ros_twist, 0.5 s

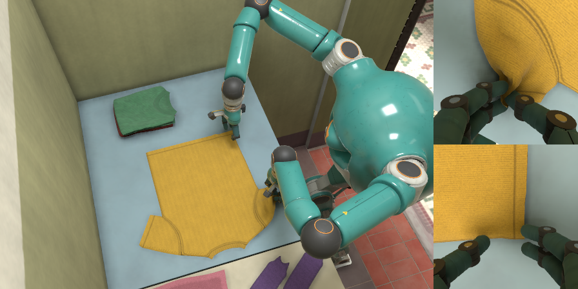R 459 -189 46, 1 -1 -100, 12 -99 1, 35, tips 0 -27 145, 12 25 146, -12 25 146. L 362 81 28, -2 0 -100, 60 -80 -1, 0, tips 0 7 145, 12 -5 147, -12 -4 146. Base. Camera 668 690 1340, -10 -54 -84, -98 20 -2

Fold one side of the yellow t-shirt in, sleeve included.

right_twist: {linear: {x: 0.000, y: 0.000, z: 0.000}, angular: {x: 0.00, y: 0.00, z: 0.00}}
right_gripper: {position: 0.036}
right_thumb: {thumb_x: 0.000, thumb_y: 0.000, thumb_z: 0.000}
right_index: {index_x: 0.000, index_y: 0.000, index_z: 0.000}
right_middle: {middle_x: 0.000, middle_y: 0.000, middle_z: 0.000}
left_twist: {linear: {x: 0.000, y: 0.000, z: 0.000}, angular: {x: 0.00, y: 0.00, z: 0.00}}
left_gripper: {position: 0.000}
left_thumb: {thumb_x: 0.000, thumb_y: 0.000, thumb_z: 0.000}
left_index: {index_x: 0.000, index_y: 0.000, index_z: 0.000}
left_middle: {middle_x: 0.000, middle_y: 0.000, middle_z: 0.000}
cmd_vel: {linear: {x: 0.000, y: 0.000}, angular: {z: 0.000}}
